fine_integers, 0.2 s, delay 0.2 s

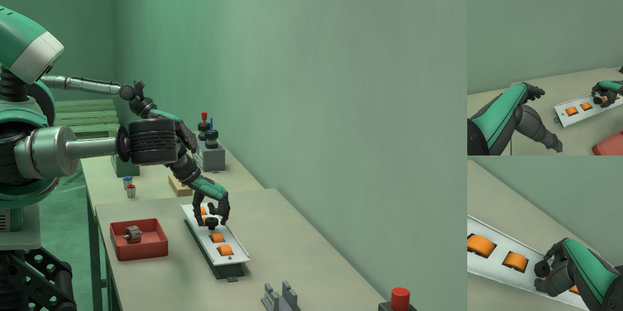R 503 -26 73, -1 -1 -100, 99 -13 -1, 27, tips 15 18 125, 15 76 125, 6 44 74, -10 40 66, -21 39 59. L 458 255 193, 0 -64 -77, -100 2 -2, 96, tips 15 12 123, 21 -105 124, 4 -106 126, -13 -107 122, -27 -101 104. Base. Camera 89 -1733 796, 25 92 -30, 96 -26 1
50277,-2615,7335,23638,20670,-182,2673,1502,1796,12452,1503,7556,12516,645,4381,7401,-1013,3986,6552,-2147,3932,5927,45810,25474,19255,17961,-18483,6660,9600,1503,1225,12299,2100,-10498,12447,379,-10581,12576,-1279,-10714,12177,-2734,-10100,10402,0,0,0

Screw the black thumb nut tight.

50244,-2769,7262,13984,28190,-91,2712,1498,1826,12451,1499,7576,12589,645,4384,7415,-1041,3983,6577,-2128,3930,5928,45785,25454,19195,17966,-18482,6648,9600,1515,1230,12305,2092,-10516,12445,382,-10598,12574,-1274,-10727,12180,-2781,-10424,10267,0,-4,1
